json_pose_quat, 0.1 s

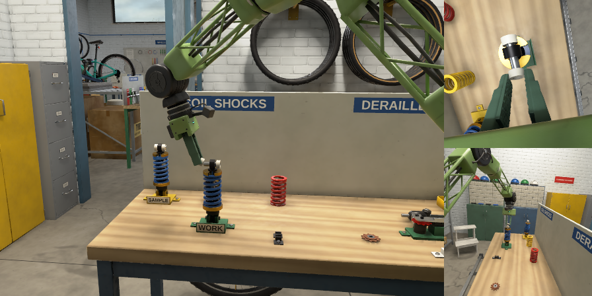R 829 192 180, -26 -23 -94, -67 74 0, 21. Base. Camera 86 773 429, 73 -65 -21, -67 -75 0
{"arm": {"position": [0.829, 0.192, 0.180], "rotation": [0.163, 0.354, -0.919, 0.061], "gripper": 0.021}, "base": [0.000, 0.000, 0.000]}

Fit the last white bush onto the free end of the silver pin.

{"arm": {"position": [0.826, 0.190, 0.178], "rotation": [0.163, 0.350, -0.921, 0.061], "gripper": 0.011}}
